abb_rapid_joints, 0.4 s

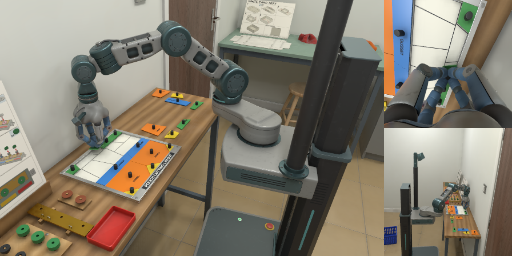R joints 32 -68 46 66 0 69 73, 595 206 50, -1 0 -100, 81 -59 0, 6, tips 0 -12 157, 12 0 157, 0 13 157, -13 0 157. Torso joints 536. Base. Camera 66 929 634, 22 -82 -53, -96 -27 3
MoveAbsJ [31.7,-68.4,45.9,65.7,0.0,68.7,72.8], vmax, fine, tool0;
g_MoveTo 6.2;
Set_thumb [0.0,-12.2,156.8];
Set_index [11.8,0.0,157.4];
Set_middle [0.0,13.0,157.0];
Set_ring [-13.3,0.0,157.3];
Set_torso [536.4];
Set_base [0.0,0.0,0.0];

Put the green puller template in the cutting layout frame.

MoveAbsJ [31.6,-68.6,47.0,66.1,0.5,66.8,73.0], vmax, fine, tool0;
g_MoveTo 0.0;
Set_thumb [0.0,2.0,148.8];
Set_index [-10.4,0.0,143.4];
Set_middle [0.0,-9.1,143.7];
Set_ring [8.6,0.0,144.3];
